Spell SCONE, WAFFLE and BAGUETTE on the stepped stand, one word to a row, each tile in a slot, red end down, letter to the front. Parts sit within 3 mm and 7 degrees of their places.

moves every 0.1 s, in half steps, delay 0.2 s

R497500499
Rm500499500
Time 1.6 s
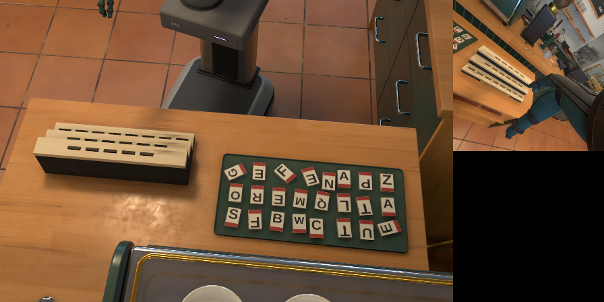C560 R436748504500600500462500408080t513490603i518589604m503590605e493709589

Ri498500500m500484499
Ri496500500m500463488
Ri496500500m501453468
Ri497500500m502465463
hold
Rm501496488
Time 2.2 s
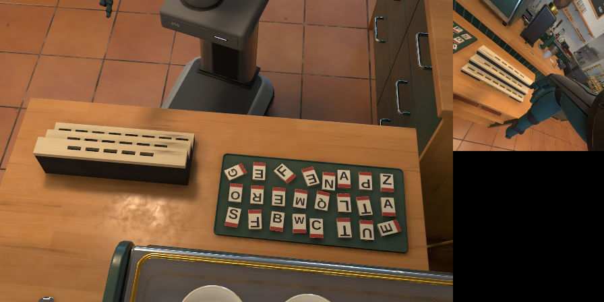C560 R436748504500600500462500408065t513490603i514589604m504545585e493709589

Rm500498494
Rm500500496
R503500495t500506501i500495501m500500497
R507500489500498500500t500511501i500489501
R515500476500492500500t500512501i500487501
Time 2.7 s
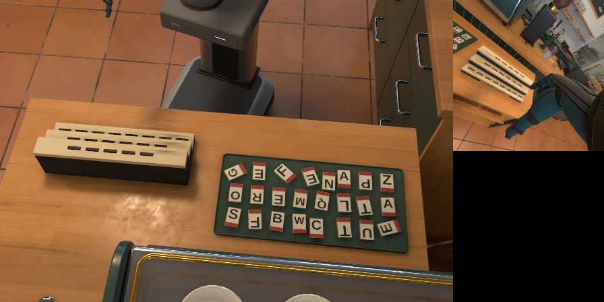C560 R436748504500600500462500408060t513490603i513589604m505536563e493709589

R524502458500484500500t500512500i500487500
R535502434500474500500t500512500i500487500
R548504413500462500500t500508500i500498500
R559504397500452500500t500511499i500490499m500500499
R570506387500448500500t500501500i500497500m500500499
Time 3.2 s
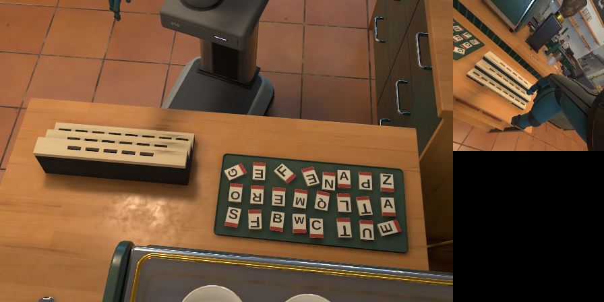C560 R442748495500600500472500404032t513508605i513569605m505537562e491709587

R582506383499448498500t500503500i500497500m500500501
R589506385499448498500t501512499i501488499m500500499
R594506388499452498500t500501500i499500500m500500501
R597506391498456501500
R603506397498460501500i499506500m500500501
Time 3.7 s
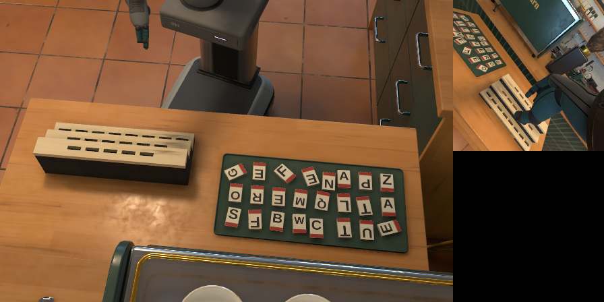C560 R457749473500600501507501400022t513515604i513563605m505537562e482708571

R609506402497464499500
R613506407499468498500t500499500i500501500
R617506414499472498500
R623506424497478499500
R628506435497486499500
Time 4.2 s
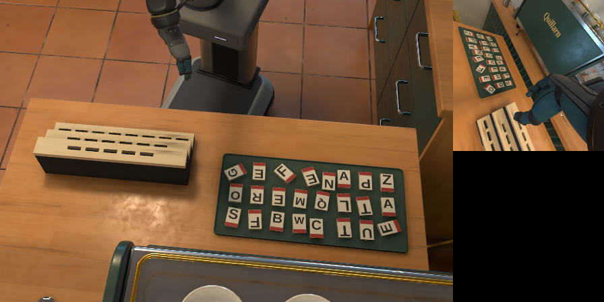C560 R482751449500600501538501408024t513514604i512565605m505537563e479714550

R624506454498496501500
R607506474500504500500
R580502489498508501500
R553500495497510499500
R528500497
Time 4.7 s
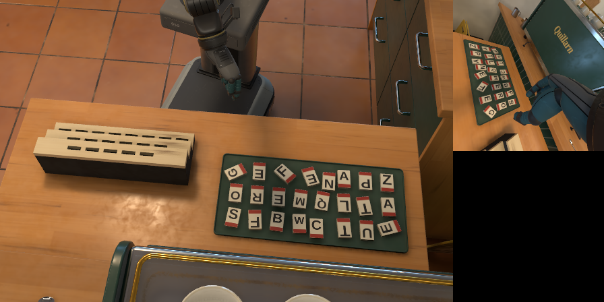C560 R509752438500600501544501410024t513514604i512565605m505537563e486724535

hold
hold
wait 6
R496498499
hold
hold
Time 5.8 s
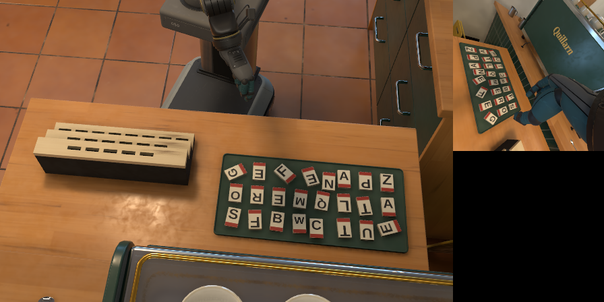C560 R514752437500600500541500409024t513514604i512565605m505537563e489724535

hold
hold
B503506503
B507515508
B512525514
B517534518
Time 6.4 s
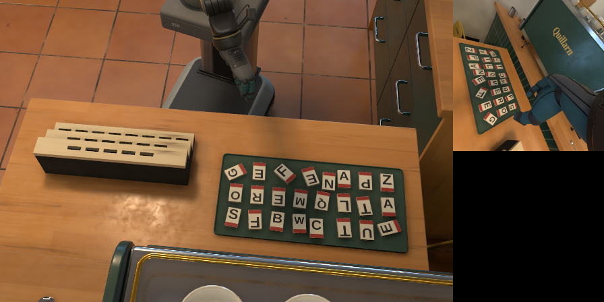C560 R514752437500600500541500409024t513514604i512565605m505537563e490724534

B521543523
B523550526
B525556529
B527560532
B529562533
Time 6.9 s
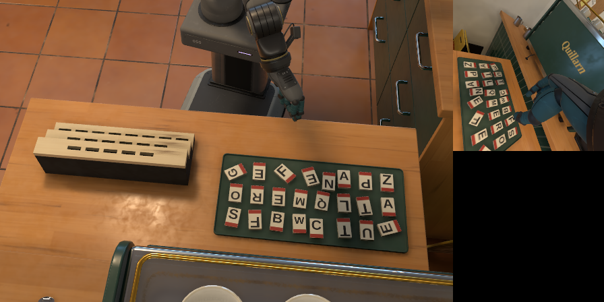C560 R540752423500600500547500412024t513514604i512565605m505537563e508724519

B529562533
B528560532
B526557531
B524552528
B522546524
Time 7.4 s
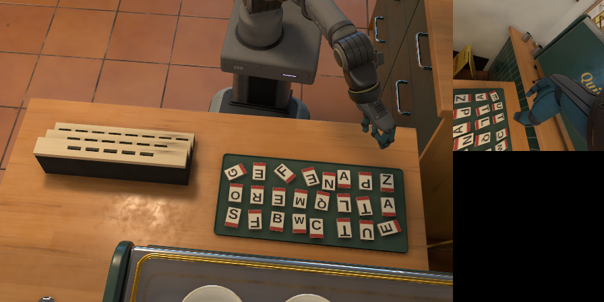C560 R585753404500600500558500418024t513514604i512565605m505537563e542724496

B518538520
B514530516
B510520511
B505510505
hold
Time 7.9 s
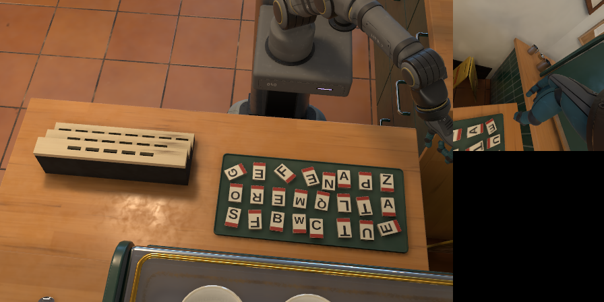C560 R620752394500600500565500424024t513514604i512565605m505537563e567724482

hold
hold
R500500500
hold
hold
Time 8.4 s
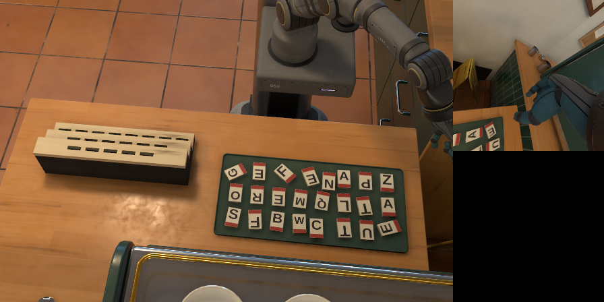C560 R622752394500600500565500424024t513514604i512565605m505537563e570724481

R498492500
R496482500500502500500
R488468502498510502500
R476462505498520502500
R460472507496538506500
R444494509496552508500
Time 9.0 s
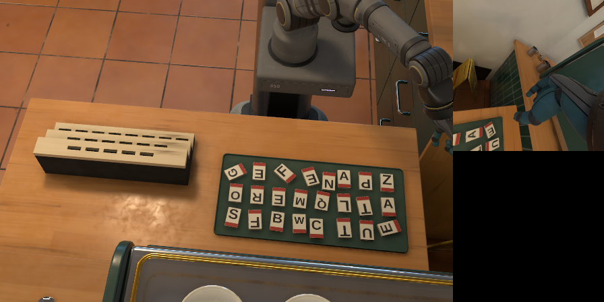C560 R621750394500600500564500423024t513514604i512565605m505537563e570724481

R428518512494566510500
R418536512494572512500
R410550512496574514500
R408560512498574514500
R404568512500574514500
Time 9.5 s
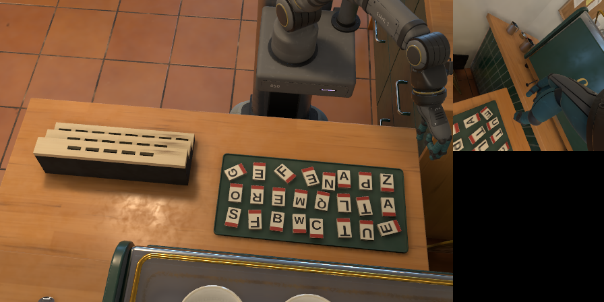C560 R609750396493600498529500404024t513514604i512565605m505537563e569717491

R404574514500574514500
R404578512502574514500
R404582512504574514500
R402584511506574514500
R402586513508572514500
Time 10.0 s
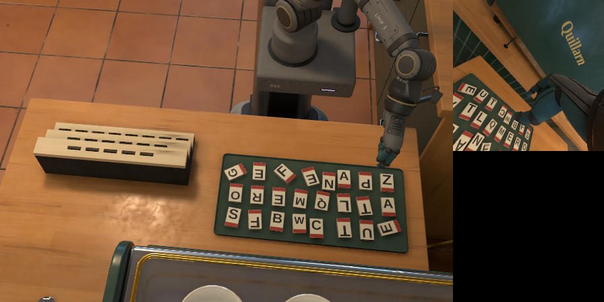C560 R591763399484599503479500402024t513514604i512565605m505537563e571715496

R404588512508572512500
R404590512508572510500
R406590510510572510500
R408590510510570508500
R410592510512570506500
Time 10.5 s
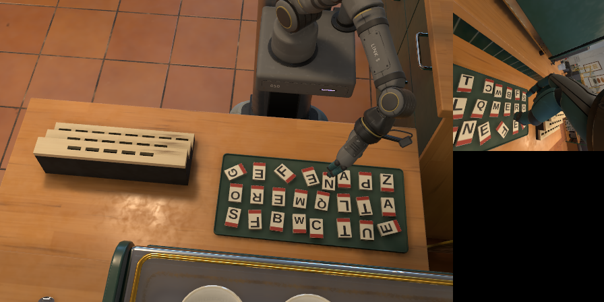C560 R568784402481596520427500432024t513514604i512565605m505537563e575721487

R412594510512570504500
R416598510512570504500
R422598508512566502500
R436592508510556502500
R452582507508542500500
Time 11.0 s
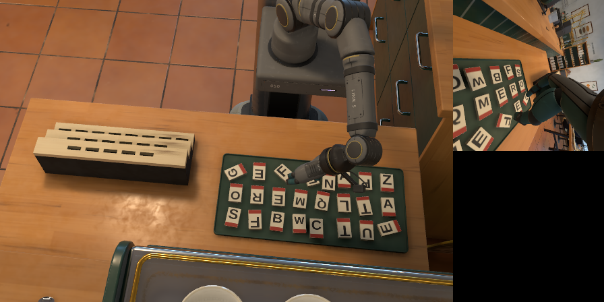C560 R549804405493593536402500480024t513514604i512565605m505537563e574736471

R472564505504524500500
R486544502
R496522500
R498508500
R498502500500500500500
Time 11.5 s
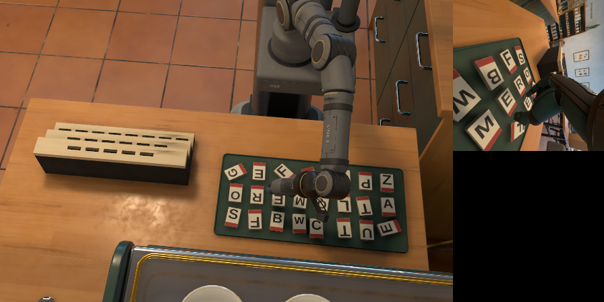C560 R539821406504591542400500509024t513514604i512565605m505537563e569752461

hold
hold
R500498500
hold
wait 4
R500500500
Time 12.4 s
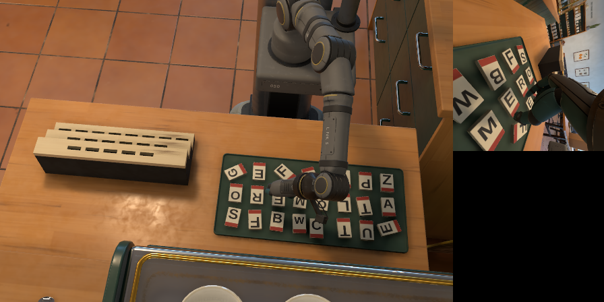C560 R539822406504591542400500509024t513514604i512565605m505537563e569752461

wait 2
R498500500t500497500i500503500
R498504496
R498508494t500497500
R498512494
R496512494
R496512494
R496512494
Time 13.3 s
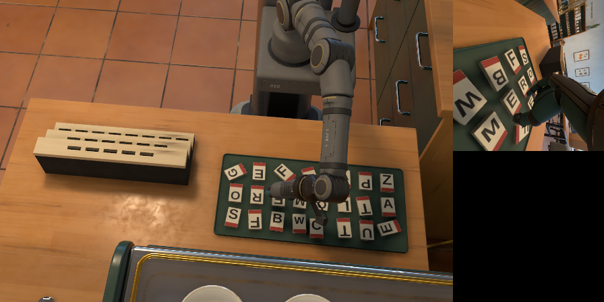C560 R539824405504591542400500509029t513511604i512568605m505537563e568754460

R498512494
R498512494
R498512494
R498512496
R498512498
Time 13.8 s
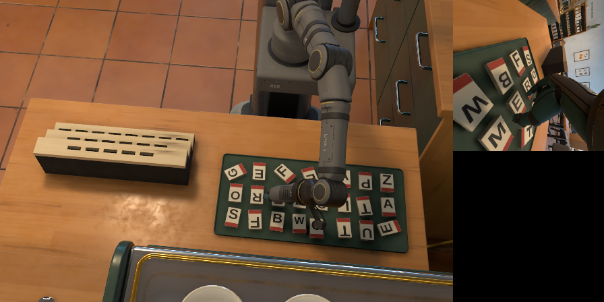C560 R539826404504591542400500509029t513510604i512568605m505537563e567758459

R498510498
R498510498
R498508500
R500506500
R500506500
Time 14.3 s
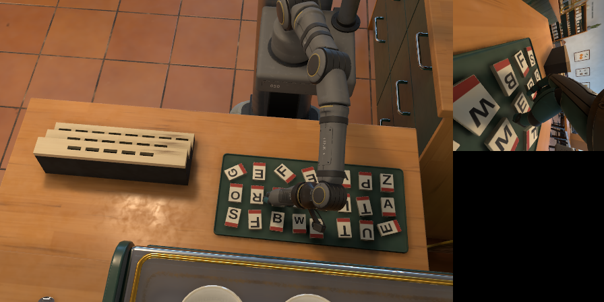C560 R539829403504591542400500509029t513510604i512568605m505537563e567760458

hold
R498504500
R498506502
R498500500
hold
hold
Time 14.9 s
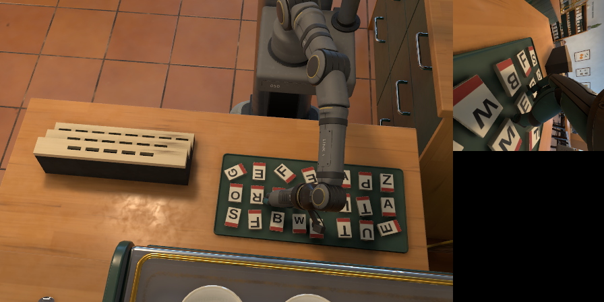C560 R539830403504591542400500509029t512510604i512568605m505537563e567761458

Rt502500500
Ri501501501
hold
R500500502t501504500i500497500
Rt500509501i500491500
Rt500507500i500494499m500500499
Rt502522495i503480495m500500498
Rt504534488i505468488m500500497
Rt504533487i504469487m500500497
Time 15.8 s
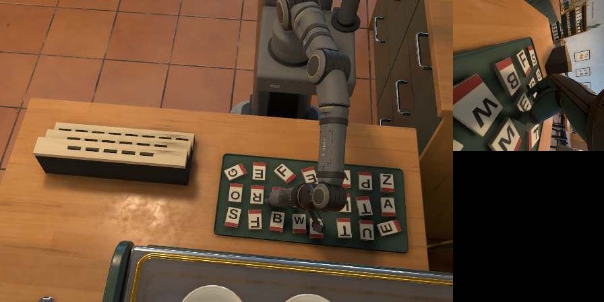C560 R539830403504591542400500509020t512516605i513561605m505537562e567761458

R498500500t503529490i504472489m500500497
Rt502521494i503480494m500500497
R498500500t501513497i500488497
R496492500t501510498i500490498m500500497
R494482498t501506499i501494499
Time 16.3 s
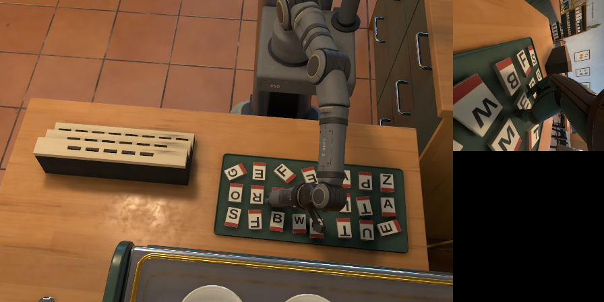C560 R539830403504591542400500509016t512519604i513559605m505537557e567761458

R482462496494500500500t501508499i501492499m500500498
R466446493486500500500t501510498i501491498m500500498
R440434492472500503500t501512498i501489498
R414430490458498507500t501511498m500501498
R390430495446496509500
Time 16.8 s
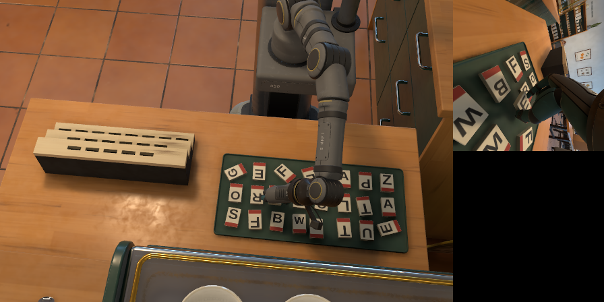C560 R536825403503592539400500509018t512518604i512560605m505537555e566756459

R374434501440496510500t501512497i502488497
R364440508438496510500t501514497i502486497
R360446512436496510500t501516496i502484496
R358450516438496512500t502519495i503482495
R356454520438496512500t502521494i503480494
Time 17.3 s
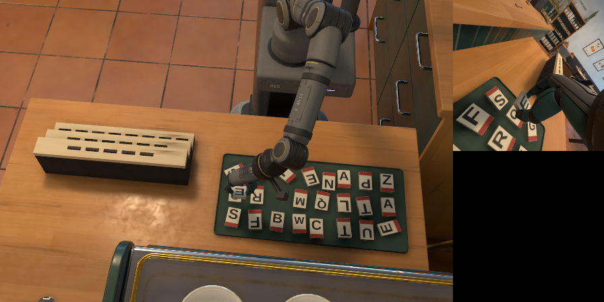C560 R510810400497600497400497507017t512519604i513560605m505538553e564735469

R355458522440496510500t502523493i503478493
R353460526440496510500t502522493
R353462528442496509500
R353462532444498509500
R351464536446498509500t502521494i502479493
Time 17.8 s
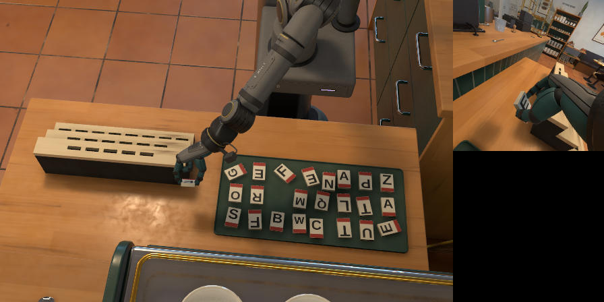C560 R478800404491588453400493507017t512519604i513560605m505538553e557726477

R351466540446498509500e410514500
R351470544448498509500t502519495i503481494e402524503
R351472546452498509500t502518495i503482495e396534507
R351474552458498509500t502517495i503483495e390542511
R351476558462498507500t502517496e390550517
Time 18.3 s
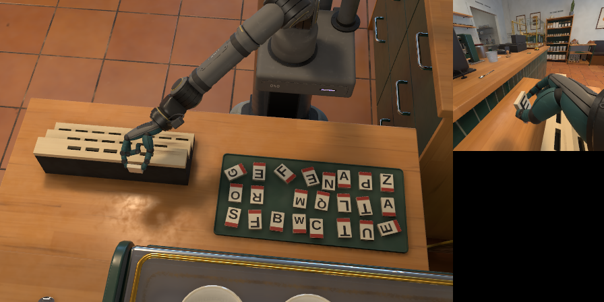C560 R446791411487562422401490509017t512519604i512560605m505538553e540727477

R356484566472498505500e393554527
R364494574482500502500t502519495i503482495e401558533
R388508573e419554532
R418524566t502521494i503481494
R453532545i502480494
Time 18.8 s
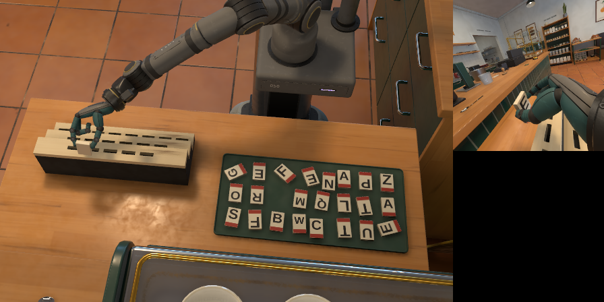C560 R414787424486542411401488510017t512518604i513559605m505538553e517737482

R479530527t501515496i501486496
R494520510t501510498i500491498
R500510502
hold
Ri501490498
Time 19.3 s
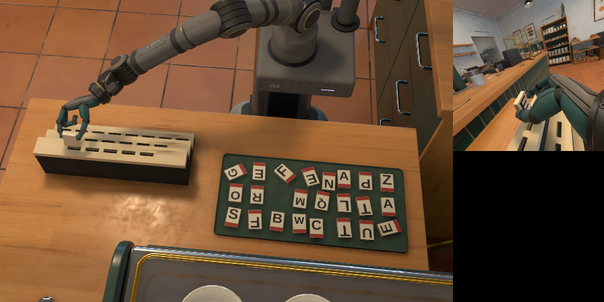C560 R406792432485542410401488510018t512518604i513560605m505538553e508744485

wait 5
R502500498
hold
hold
hold
hold
R502502500
R502506502500502500500
R502508502
R502510502498502500500
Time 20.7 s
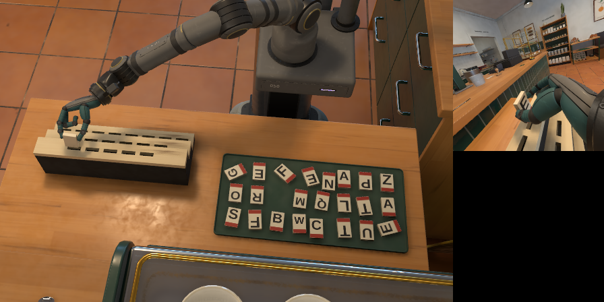C560 R406793432485542410401488511018t512518604i513560605m505538553e508745485

R502510500
R504512500
R504510500
R504510498
R502508498500500498500
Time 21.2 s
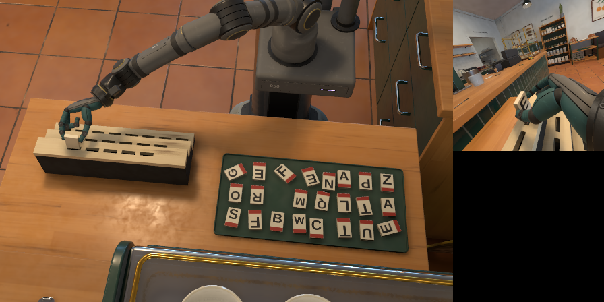C560 R407795432484541410401488512018t512518604i513560605m505538553e508745485

R500508498500500496500
R498510500500500490500
R496514500500500484500t501514497i501485496
R502498498500500502500t501519495i502480494
hold
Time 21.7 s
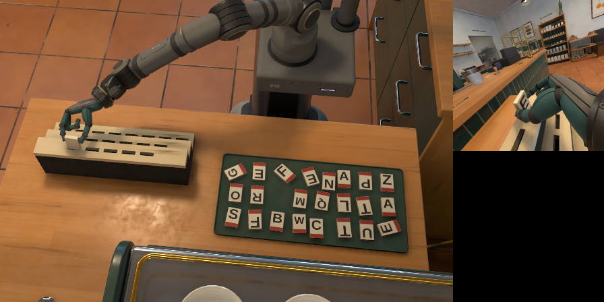C560 R407797432486541410401492512017t513519604i513560605m505538553e507746485

Rt502520495i503479494
hold
R500498500
hold
Rt502514497i503486497m500501499
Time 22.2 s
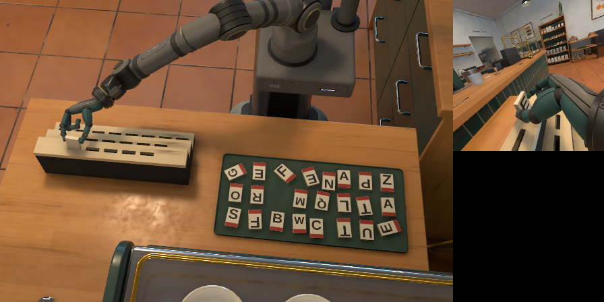C560 R407797432485541410401489512017t512519604i512559605m505538553e508746485

R502498500500500502500t502510498i502490498
R502500500500500500500
R502504500498500496500t501509498i501490498
R498508500498500490500m500499501
R496510500498500486500
R494510500500500486500
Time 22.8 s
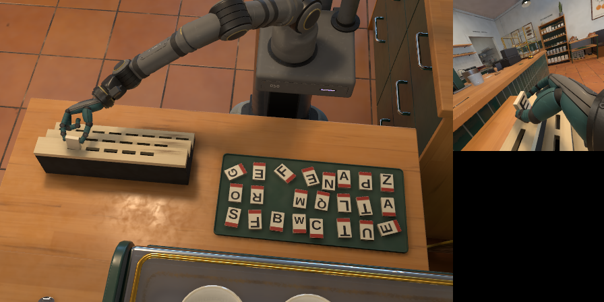C560 R407797432485541410401490512018t512518604i513560605m505539552e508746485

R494508500500500488500t501511498i501489497
R496508500500500490500
hold
R498504500500500496500t502512498i502488498
Rt502513497i502488497
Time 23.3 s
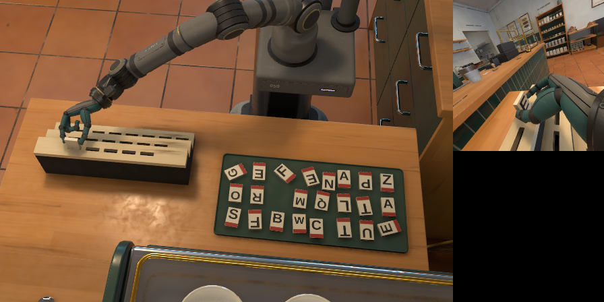C560 R406799432488541409401498512018t512518604i513560605m505538553e506747487

hold
hold
Rt501511498i501490498
Rt500504499i500496499
Rt500499500i500501500
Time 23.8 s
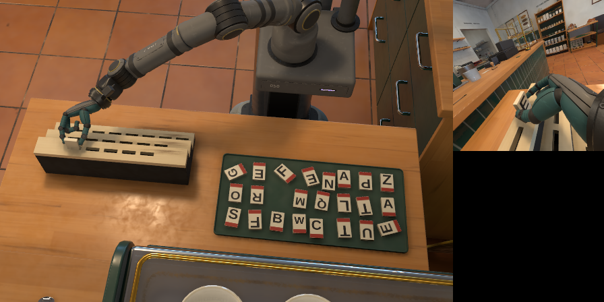C560 R405799433489541409401501512018t512518604i513560605m505538553e505747487

Rt500499500
Rt500498500i500501500
Rt500498500i500502500
Rt500497500i500503500
Ri500502500
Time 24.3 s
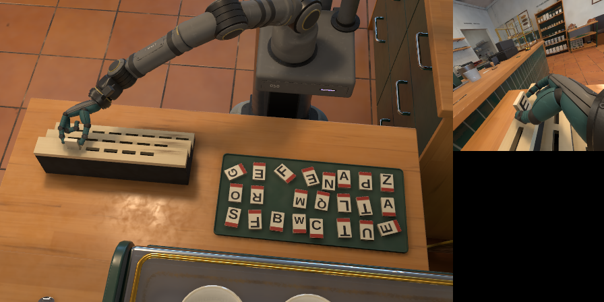C560 R405799433489541409401501512021t512516604i513562605m505538553e505747487

Rm500499504
Rm500499506
Rt501500500m500499506
R502498506m500500505
R504494514m500500504
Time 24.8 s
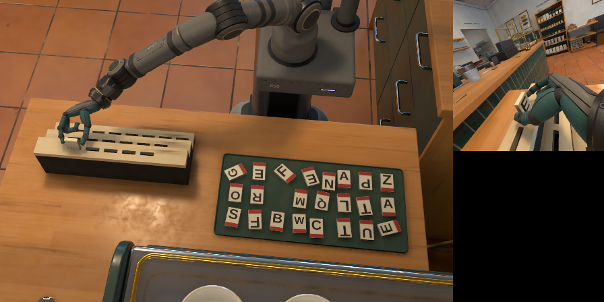C560 R405799433489541409401501512024t512514604i513564605m505537556e505747487

R517486526504506500500i499501500
R533478533508512500500
R561470526518518498500
R586466516528522493500e596408486
R616468499536524491500
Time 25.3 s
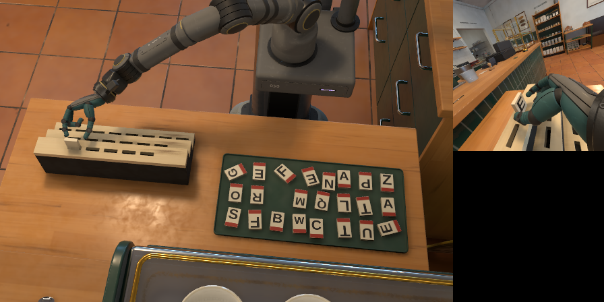C560 R409797437485543411401500517024t513514604i512565605m505536562e508742487

R636472489542524489500
R648482482544522487500
R653488478542518485500
R657494474542514483500
R657498472540512483500e599466527
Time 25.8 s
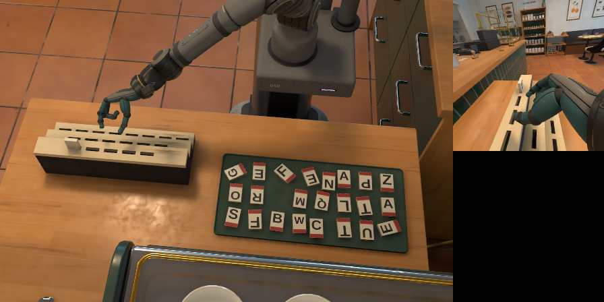C560 R435792437475567430406500533024t513514604i512565605m505536562e532723485

R657502472540510483500e579472536
R657504472540508483500
R657506470540506483500
R657510470538504483500
R657512470538500483500
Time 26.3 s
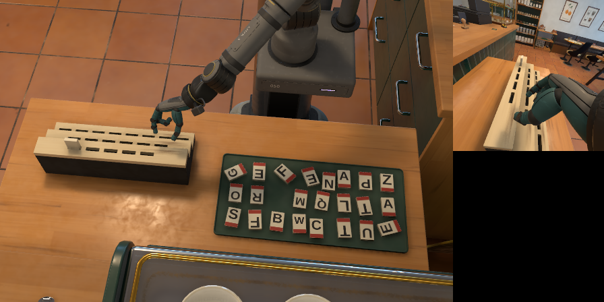C560 R469792432480587454409501541024t513514604i512565605m505536562e554716490

R657514470538498483500
R659518470538496483500
R659522470538496483500
R657526470538494483500
R657528472538492483500
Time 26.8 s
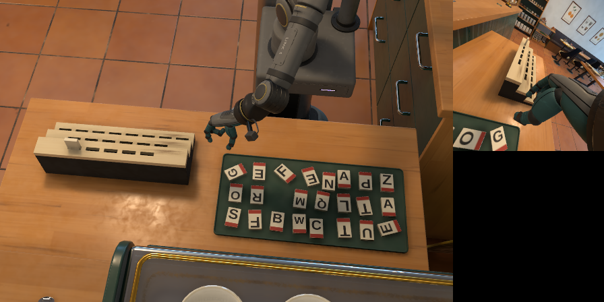C560 R504796427491598480409500541024t513514604i512565605m505536562e561715492

R655532472538490485500
R655536472538488485500
R653542474538484485500
R651546474540482485500
R645554476540478487500
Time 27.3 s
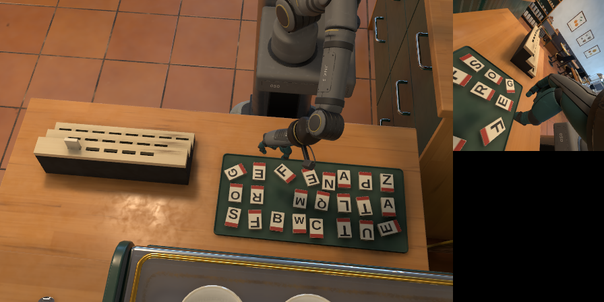C560 R538803422502600508406499535024t513514604i512565605m505536562e570722484

R639562478540476489500
R618568483534476491500
R592568488526478493500
R556556493516482496500
R528542497
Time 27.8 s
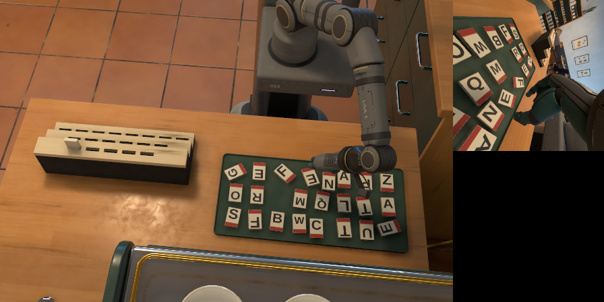C560 R569815418506593537402499518024t513514604i512565605m505536562e580739471

R510526500
hold
hold
hold
hold
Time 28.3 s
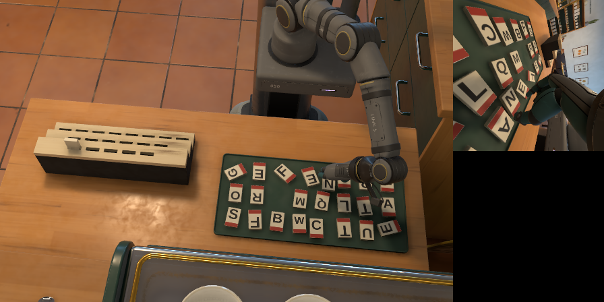C560 R575823418505591542401500512024t513514604i512565605m505536562e583748468

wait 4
R496498500
hold
hold
hold
R504502500500500494500
R510504498500500488500
R516508498497500480500
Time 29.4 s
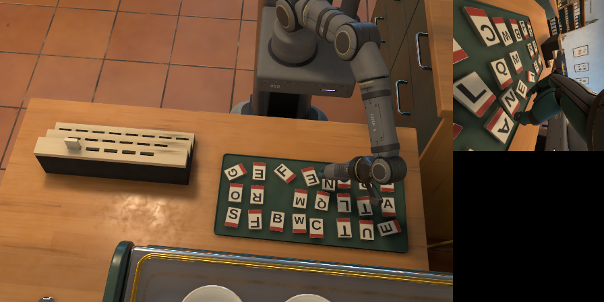C560 R574823418505591542401500512024t513514604i512565605m505536562e583748468

R518510496497498476500
R518510498497500478500
R514508496498500482500
R508510498
R502512500
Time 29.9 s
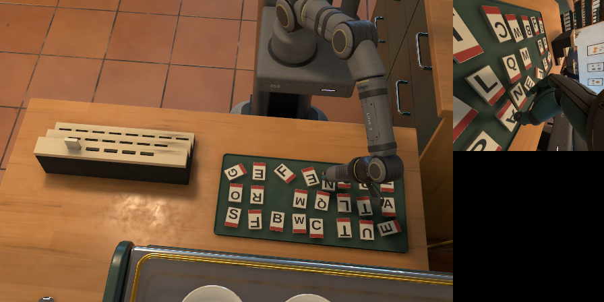C560 R578825417517590541402514511024t513514604i512565605m505536562e581746468

R500512500
R498508500
R496504498
R492502496
R490502494i501500500
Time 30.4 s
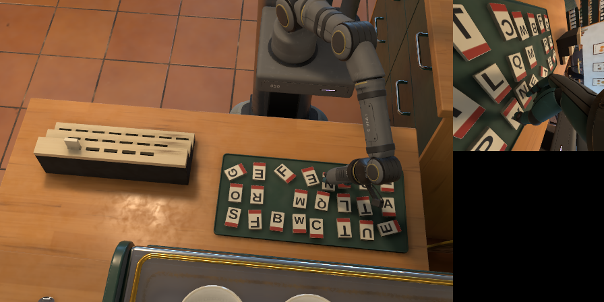C560 R579827417520589540402517511024t513514604i512565605m505536562e580746467

R490502494
R492498496i501501501
R496494498i501502501
R496488500500500500500
R494484502500500504500
